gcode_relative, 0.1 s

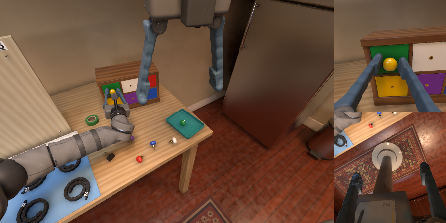R 327 -94 1255, 0 0 -100, 5 -100 0, 124. L 764 99 950, 99 15 0, 14 -96 -23, 34. Camera 100 -18 1430, 70 -16 -70, -22 -98 0

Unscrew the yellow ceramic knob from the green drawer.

T2 G91 G1 X0.1 Y0.6 Z0.0 A11.8 B1.7 C0.2 S34.4
